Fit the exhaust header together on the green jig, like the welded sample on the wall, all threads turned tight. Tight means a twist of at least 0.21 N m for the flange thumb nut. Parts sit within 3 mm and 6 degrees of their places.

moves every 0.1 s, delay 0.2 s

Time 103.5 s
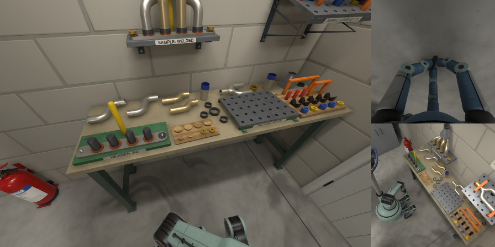C545 R470809260500600500424500434007t500491647i512508647m490506647e488661267 E486545

Rt500500499i495496499
Ri495496499
R500497500t500504498i496497497m504497498
R500493500t500510494i491494493m512493493
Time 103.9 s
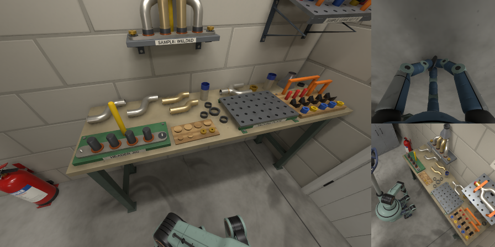C545 R471809260500600500424500434006t500490647i508505647m489507646e488661267 E486545

R500487501t500516492i485491489m517489489
R500480501t500515491i485490489
R501472501
R501466501t500514492i486489490m513490491
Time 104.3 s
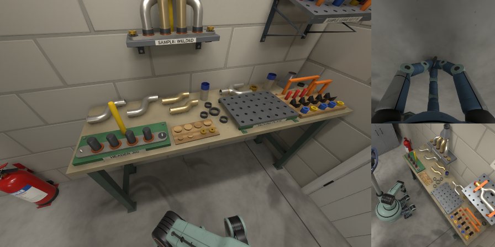C545 R471805261500600500424500434000t500492646i505505645m493505644e484655269 E486545

R501457502
R502451502
R503447503
R503446504
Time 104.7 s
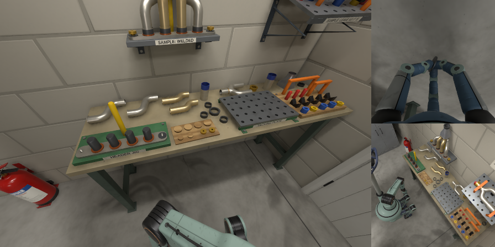C545 R471788261500600500425500434000t500492646i505505645m494505644e477637276 E486545

R503447504
R503446504i487489490m512489491
R503446504
R503447505
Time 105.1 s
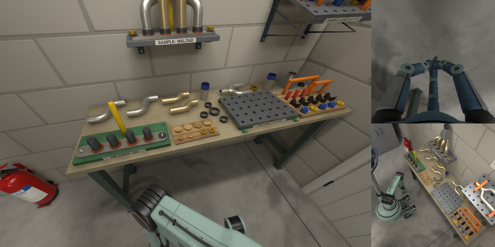C545 R472765263500600500424499434000t500492646i505505645m494505644e473614281 E486545

R503448506
R503447507
R504448507
R504447507
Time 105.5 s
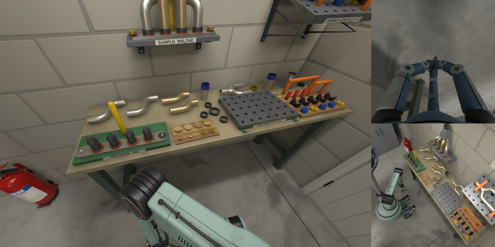C545 R473741265500600500424499434000t500492646i505504645m493505644e475590283 E486545

R504447508i488488490m511488491
R504448508
R504453507
R504459507
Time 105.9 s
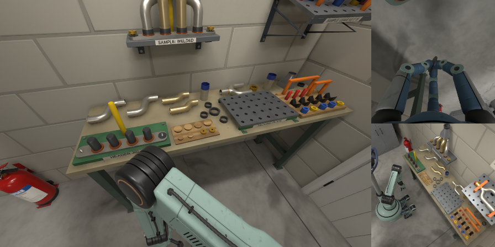C545 R475718269500600500424500434000t500492646i505504645m493504644e482566283 E486545

R503465506
R503470506
R503474505
R503475505
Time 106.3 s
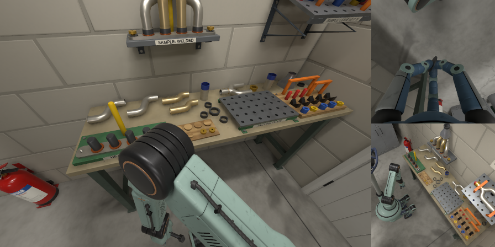C545 R476700271500600500424500434000t500492646i505504645m493504644e492551281 E486545

R502475505
R503475505
R503472506t500515491i489487491m510488492
R503469507
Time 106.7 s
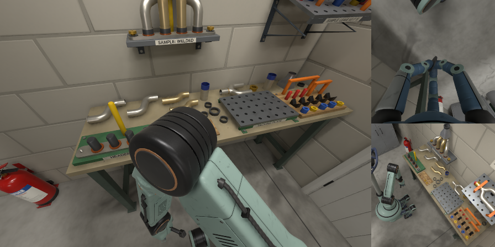C545 R477688274500600500424500435000t500492646i505504645m493504644e500540278 E486545

R504462508
R504456510
R504452512500498500500
R504449514500495500500
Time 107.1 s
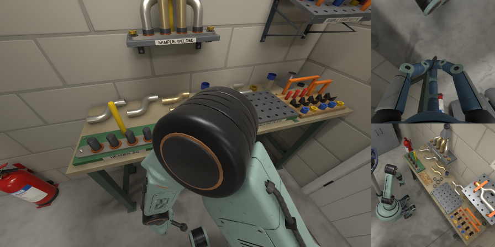C545 R479673277500600500424500435000t500491646i505504645m493504645e513528273 E486545

R504449515500492499500
R504450516500490499500
R505450517499488499500
R505450519500485500500
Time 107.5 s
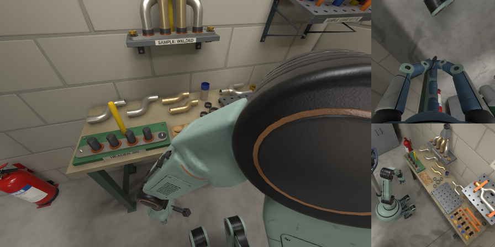C545 R480651284500600500430500428000t500491646i505504645m493504645e531518265 E486545

R504451521500483500500
R504452523500481499500
R504453524500478499500t500516490i490488491m509488492
R504454526500475500500
